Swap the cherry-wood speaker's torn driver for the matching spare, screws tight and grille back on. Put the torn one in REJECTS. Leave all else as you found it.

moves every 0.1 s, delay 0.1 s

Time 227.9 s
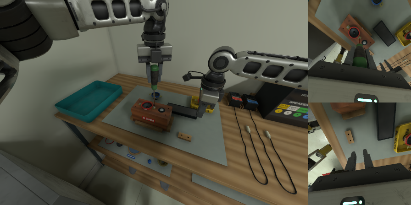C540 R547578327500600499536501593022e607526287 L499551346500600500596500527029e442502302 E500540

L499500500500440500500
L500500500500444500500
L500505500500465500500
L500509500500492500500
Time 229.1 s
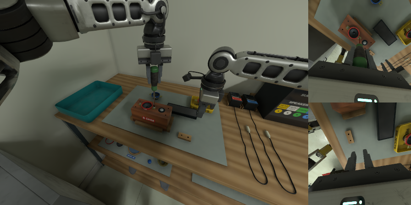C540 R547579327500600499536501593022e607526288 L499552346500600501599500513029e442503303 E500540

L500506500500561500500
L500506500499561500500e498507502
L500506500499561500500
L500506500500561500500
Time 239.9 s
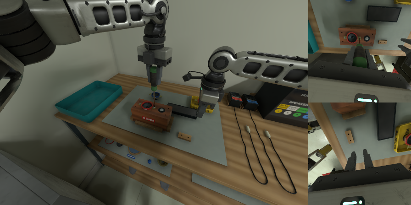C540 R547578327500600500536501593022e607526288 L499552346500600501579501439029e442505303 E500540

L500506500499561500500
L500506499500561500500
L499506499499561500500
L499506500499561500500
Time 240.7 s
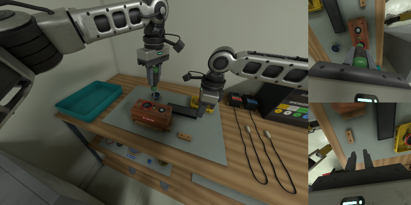C540 R547578327500600500536501593022e607526288 L499552345500600501430500428029e441510305 E500540

L499506500499561500500
L499506500499561500500
L499506500499557500500
L500506500499537500500
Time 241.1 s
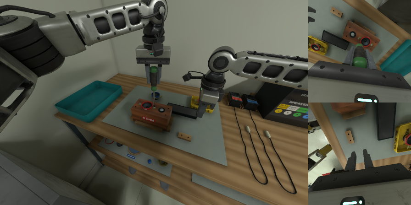C540 R547578327500600499536501593022e607526288 L499552346500600500400500510029e440512306 E500540

L500506500
hold
hold
L500501500499500500500
L500496500499494500500
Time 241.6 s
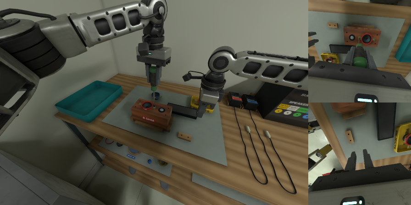C540 R547578327500600500536501593022e607526288 L499552346500600500414500550029e440513306 E500540

L500495499499475500500
L501497499500455500500
L501499500500445501500
L501500500500442500500
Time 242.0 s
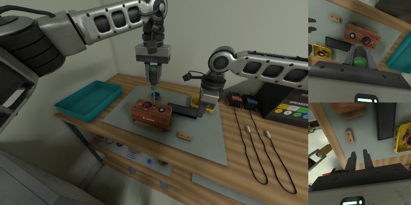C540 R547578327500600499536501593022e607526287 L499551345500600500401500516029e441512306 E500540

L500500500500440500500e499493498
L500500500500440500500
L501499500500440499500
L501500500500440500500
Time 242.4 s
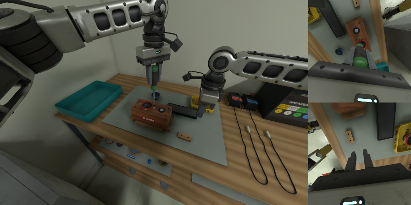C540 R547579327500600499536501593022e607526287 L499551345500600500425500434029e441509305 E500540

L500500501499440500500
L501500501500441500500
L500499501500441500500
L500499500500440500500e501491497
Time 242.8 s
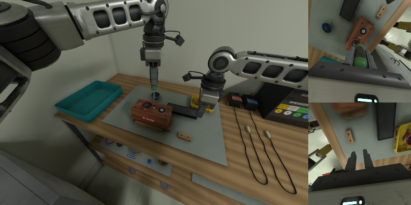C540 R547579327500600499536501593022e607526287 L499551346500600500505500400029e441507304 E500540

L500500501500440500500
L500500501500440500500
L499500500500440500500
L499500500500441500500
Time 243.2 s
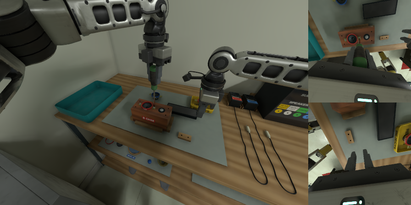C540 R547579327500600499536501593022e607526287 L499551346500600500574500433029e442504303 E500540

L499500500500441500500
L500499501500440500500e503491496
L500499500500440500500
L499499500500440500500
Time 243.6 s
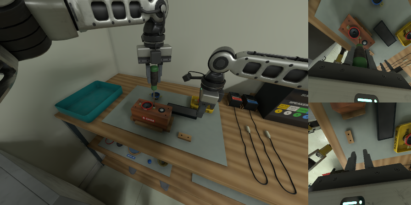C540 R547579327500600499536501593022e607526287 L499552346500600501596500527029e442501302 E500540

L499500500499440500500
L499500500499444499500
L500500499500465500500
hold
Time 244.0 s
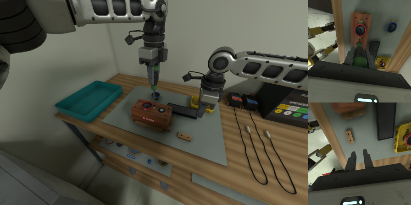C540 R547579327500600499536501593022e607526287 L499552346500600500541500591029e443498300 E500540

hold
L500500501500500500500
hold
L500501500
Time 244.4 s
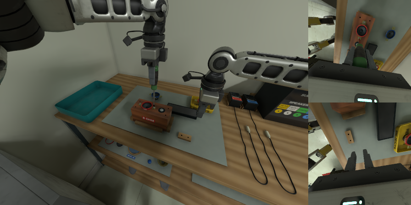C540 R547579327500600499536501593022e607526287 L499551346499600500530500595029e443498300 E500540

L500505499
L500509500500504500500
L500507501500525500500
L500507501500547500500
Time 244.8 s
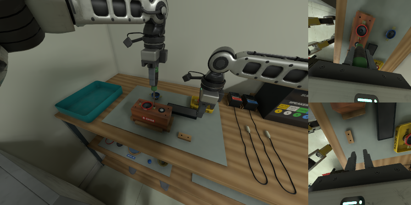C540 R547579327500600499536501593022e607526287 L499552346500600500531500595029e443498300 E500540

L500507501500558500500e497508503
L501506501500560500500
L501506500500560500500
L501506500500561500500
